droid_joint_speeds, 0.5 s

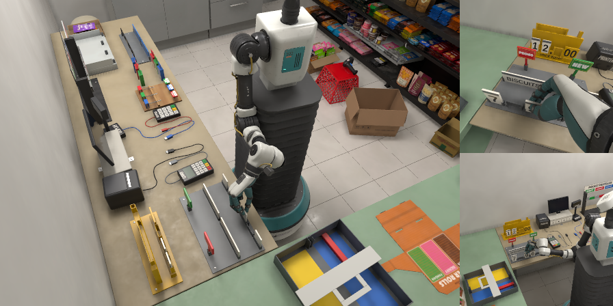R joints 11 2 104 -34 -85 92, 489 -343 62, 48 2 -88, 4 -100 0, 0, tips 15 39 124, 23 53 125, 7 54 125, -10 40 61, -21 40 55. Torso joints 357. Base. Camera 1100 -596 1139, -63 20 -75, 31 95 0

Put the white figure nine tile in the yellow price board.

[0.14, 0.03, 0.17, 0.04, -0.26, -0.17, 1.00, 0.000, 0.000, 0.000, 0.000, 0.000, 0.000, 0.000, 0.000, 0.000, 0.000, 0.002, -0.005, -0.002, 0.001, -0.005, 0.000, 0.000, 0.000, 0.000]
